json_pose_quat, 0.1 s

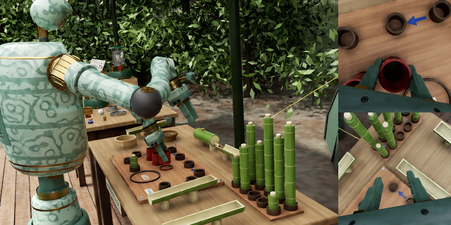R 428 -387 289, 30 -37 -88, -78 -62 0, 45. L 456 -131 70, 30 -28 -91, -69 -72 0, 47. Base. Camera -401 -1567 660, 51 83 -23, 84 -54 -8
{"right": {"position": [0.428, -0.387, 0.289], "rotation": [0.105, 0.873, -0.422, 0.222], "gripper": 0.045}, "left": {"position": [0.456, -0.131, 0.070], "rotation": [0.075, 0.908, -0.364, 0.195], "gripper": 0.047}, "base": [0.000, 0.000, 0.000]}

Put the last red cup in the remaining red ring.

{"left": {"position": [0.457, -0.133, 0.059], "rotation": [0.078, 0.908, -0.364, 0.191], "gripper": 0.037}}
